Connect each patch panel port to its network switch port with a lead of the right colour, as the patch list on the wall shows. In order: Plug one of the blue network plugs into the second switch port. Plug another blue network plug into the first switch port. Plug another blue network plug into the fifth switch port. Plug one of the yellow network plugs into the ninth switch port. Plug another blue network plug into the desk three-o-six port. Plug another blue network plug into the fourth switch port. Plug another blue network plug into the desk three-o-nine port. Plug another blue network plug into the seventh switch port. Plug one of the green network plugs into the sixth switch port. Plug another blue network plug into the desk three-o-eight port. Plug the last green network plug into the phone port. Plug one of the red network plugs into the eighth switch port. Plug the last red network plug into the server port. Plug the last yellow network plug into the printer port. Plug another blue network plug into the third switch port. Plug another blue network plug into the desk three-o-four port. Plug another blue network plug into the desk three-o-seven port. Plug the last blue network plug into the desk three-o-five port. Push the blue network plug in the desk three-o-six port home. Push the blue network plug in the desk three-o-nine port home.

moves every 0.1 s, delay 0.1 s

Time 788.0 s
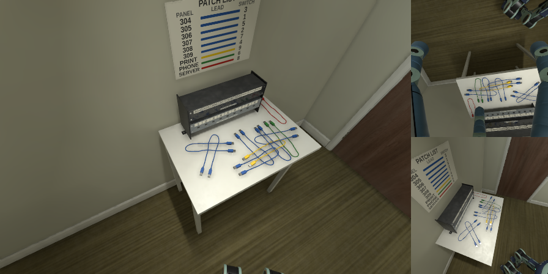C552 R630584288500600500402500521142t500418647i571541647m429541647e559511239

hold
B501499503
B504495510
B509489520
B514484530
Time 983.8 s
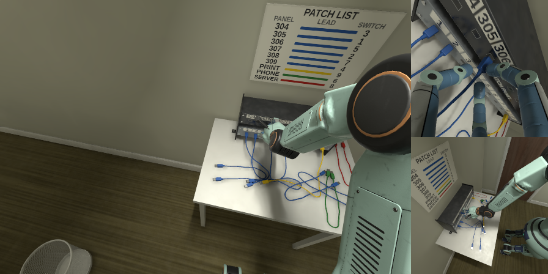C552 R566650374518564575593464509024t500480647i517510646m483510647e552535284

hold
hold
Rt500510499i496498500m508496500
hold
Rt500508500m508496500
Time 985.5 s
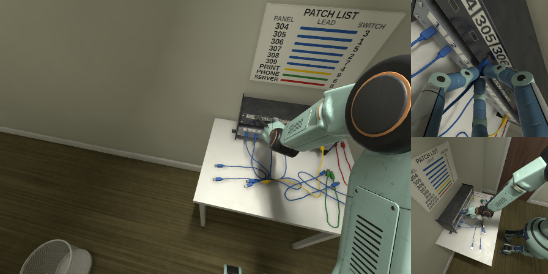C552 R566650376518564575593464509009t500491646i513508646m489507648e552535285

R502499512t500500501m507494496
R503500512t500500502m509493495
R503502510t500502502m511493495
hold
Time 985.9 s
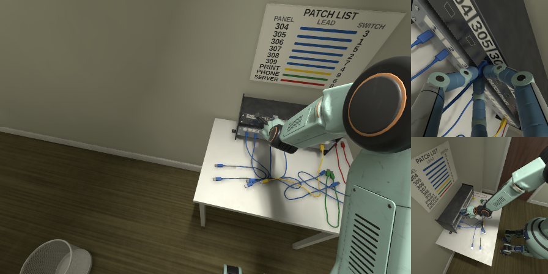C552 R566650378518564575593464509009t500489647i513508646m490505647e553536286

hold
hold
hold
R502500505t500489498i505503500m491506498
R501499499t500488497m490508498
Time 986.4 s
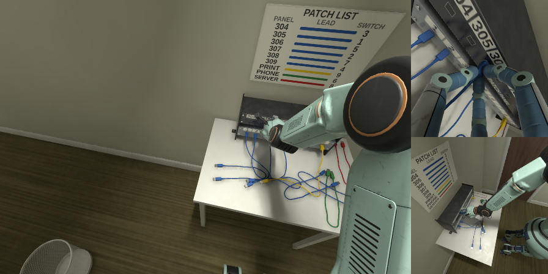C552 R566650378518564575593464509009t500489648i513508646m490504648e553535285

R499495493t500487497m488509498
R497490483500501500500t500495499m494504500
R502486475500503500500t500500501m499500501
R512487471499506500500t500503501
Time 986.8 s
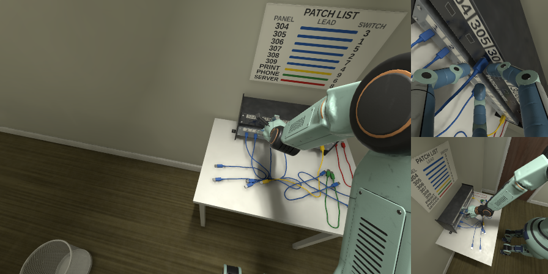C552 R565646373519564575593464508029t500476645i518510646m480512645e552530279

R525500473498511500500m502499501
R535513475498514500500
R540521477498516500500
R540522477498516501500
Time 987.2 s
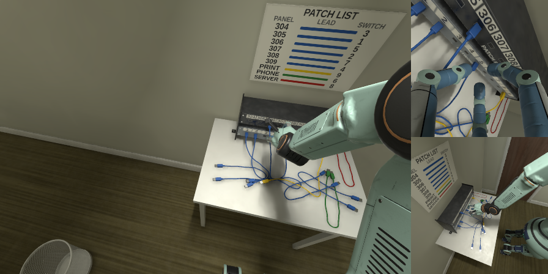C552 R577648361530565569593464493026t500479646i518511646m482511647e555530278

R540523477498516501500
R540523478498516500500
R539523478498516500500
R539522478498515500500
